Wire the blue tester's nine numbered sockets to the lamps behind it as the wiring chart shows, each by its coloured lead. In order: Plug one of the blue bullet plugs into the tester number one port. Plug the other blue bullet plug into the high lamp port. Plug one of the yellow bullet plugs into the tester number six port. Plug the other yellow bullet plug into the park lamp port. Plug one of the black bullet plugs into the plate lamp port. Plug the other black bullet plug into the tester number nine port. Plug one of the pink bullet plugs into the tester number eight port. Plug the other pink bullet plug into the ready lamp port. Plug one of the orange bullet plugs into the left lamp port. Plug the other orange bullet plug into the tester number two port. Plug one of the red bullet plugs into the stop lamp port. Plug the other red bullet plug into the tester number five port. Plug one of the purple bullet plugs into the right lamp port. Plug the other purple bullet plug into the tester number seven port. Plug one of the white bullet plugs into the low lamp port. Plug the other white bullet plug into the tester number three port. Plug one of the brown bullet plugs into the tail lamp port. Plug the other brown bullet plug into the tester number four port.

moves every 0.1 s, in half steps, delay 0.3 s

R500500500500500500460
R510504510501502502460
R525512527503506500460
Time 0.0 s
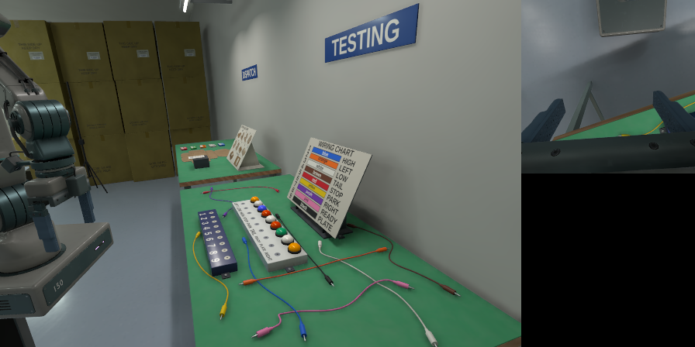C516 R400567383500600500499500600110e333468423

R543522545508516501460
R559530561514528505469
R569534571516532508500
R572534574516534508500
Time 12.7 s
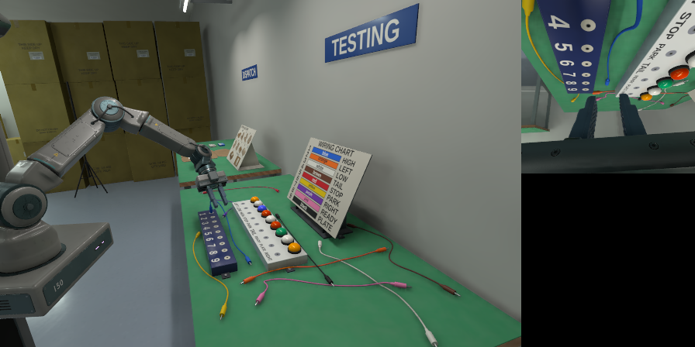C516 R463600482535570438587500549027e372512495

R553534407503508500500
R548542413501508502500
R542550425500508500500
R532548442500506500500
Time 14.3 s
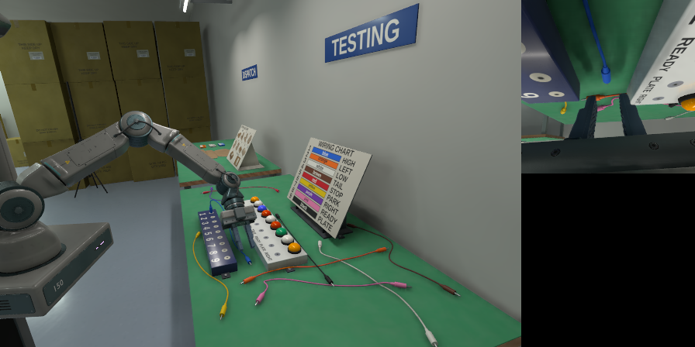C516 R483621447526571435593500537027e397527486

R500522500
R500514500
R500508500
Re502498496
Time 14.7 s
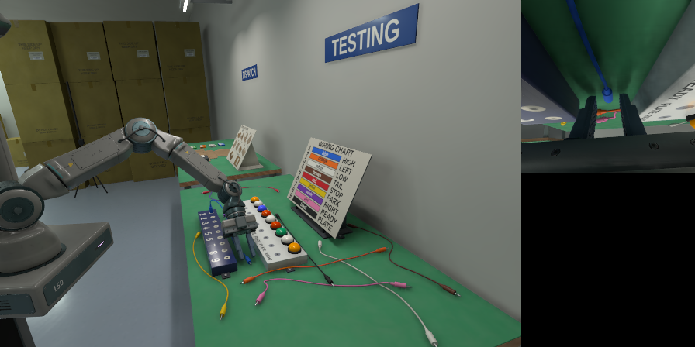C516 R483628446525571435593500536027e399532486

R499502498500500500473
hold
hold
hold
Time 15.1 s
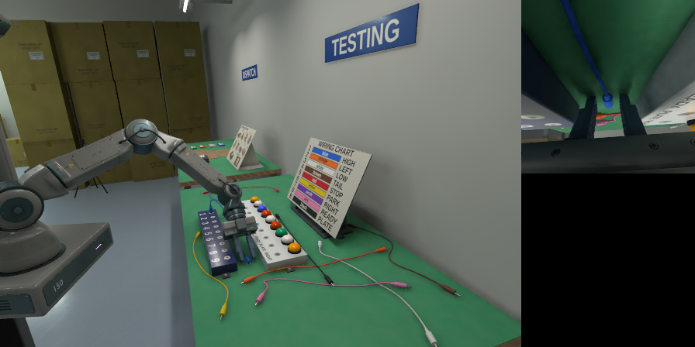C516 R483628446525571435593500536013e400532486

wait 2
R502484509
R500464517506500501500
R499444528517502503500
R498436534526502505500
R499434543532502506500
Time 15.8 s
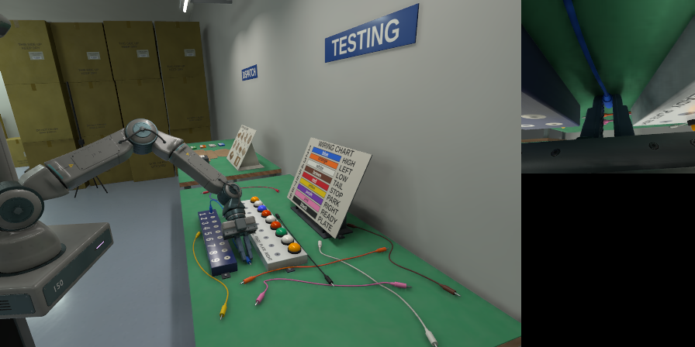C516 R483625448525572436593499536010e399529486

R498438548535504507500
R497442554536504508500
R497450557537504510500
R498458561537504510500
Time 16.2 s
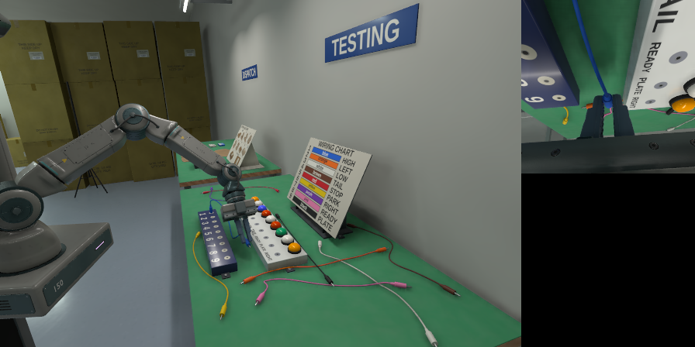C516 R483613456522584450594496534010e397514476

R499466566536504508500
R500474567536504508500
R498480568537504510500
R498486568537504510500
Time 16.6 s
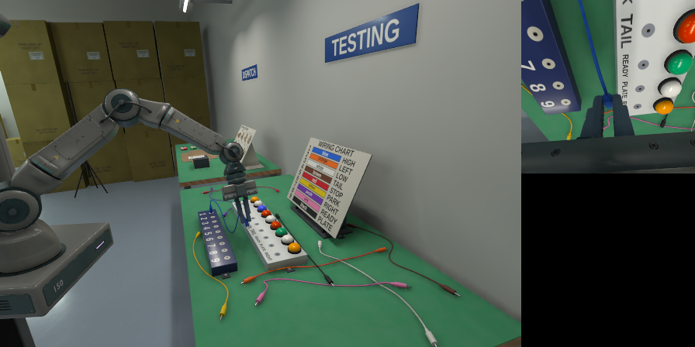C516 R482603468515595473595494530010e398506466

R498490568537504510500
R498494568537504510500
R500496567537504510500
R500498567535504511500
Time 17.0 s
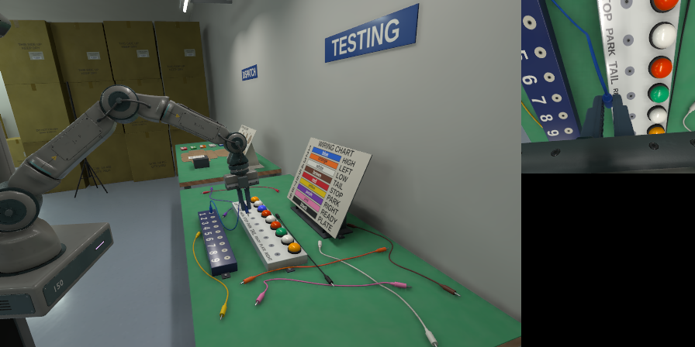C516 R482598485507600502597493524010e401505460

R498498568535504511500
R498500568535504511500
R497500567535504511500
R499508566535502511500
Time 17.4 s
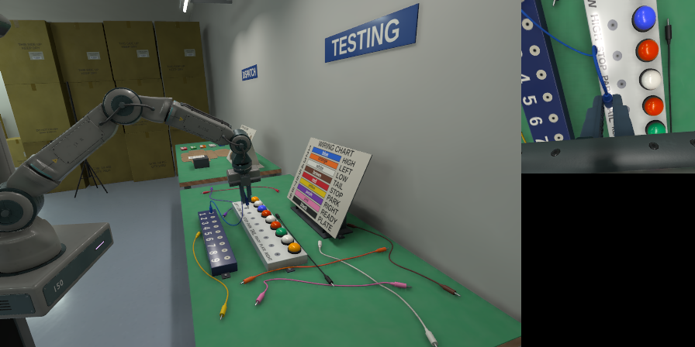C516 R481597500499596528598495520010e405508455

R499514563535502511500
R500524557534504512500
R500532550531504512500
R500538534527502510500
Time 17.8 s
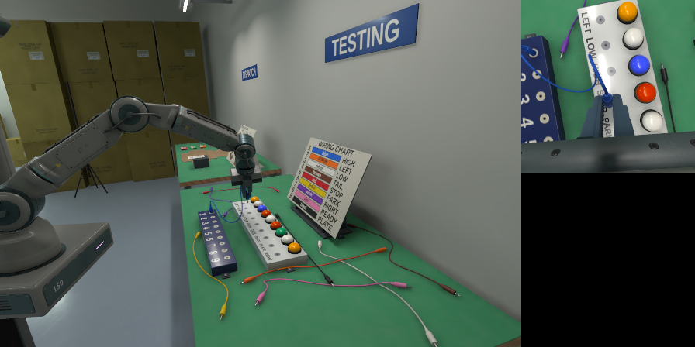C516 R481598512493587549598498517010e411514451

R501542522523502508500
R500538510515502504500
R500532503507500502500
R498518501
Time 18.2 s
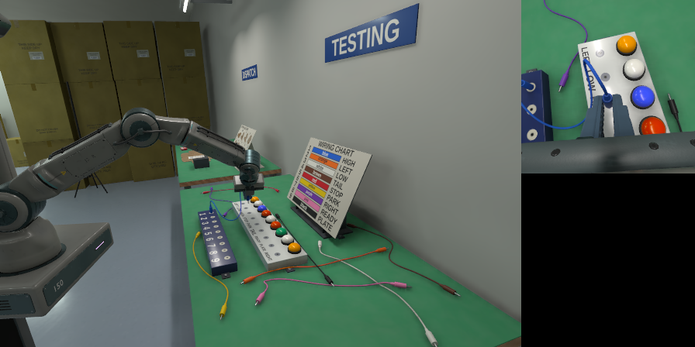C516 R481606522488572568599503515010e418524448

hold
hold
hold
R498506501502500499500
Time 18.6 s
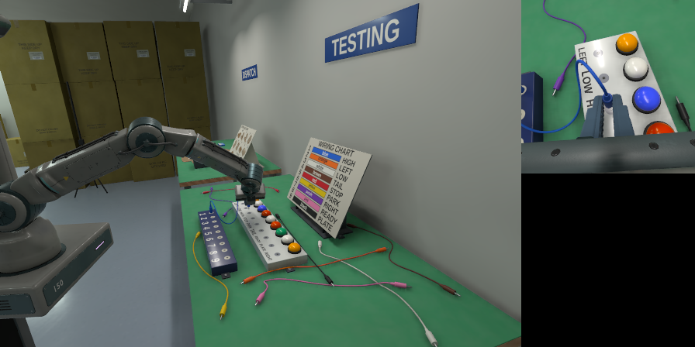C516 R481611522487570570599504515010e420528447

R498512501500500497500
R498514501
R500514500
R500518500
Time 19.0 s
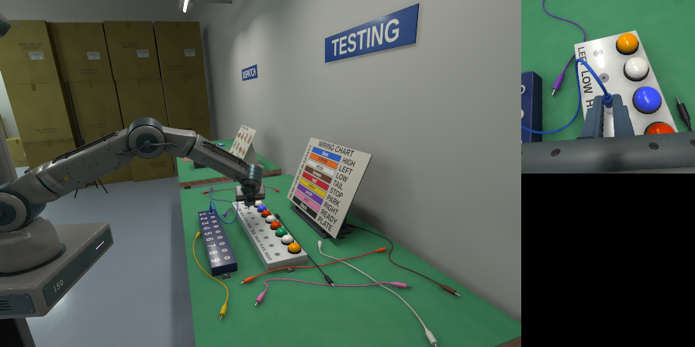C516 R481612523488570570599502515010e420528447

R500522500
R500528500
R499536498498500501500
R499544498496500501500
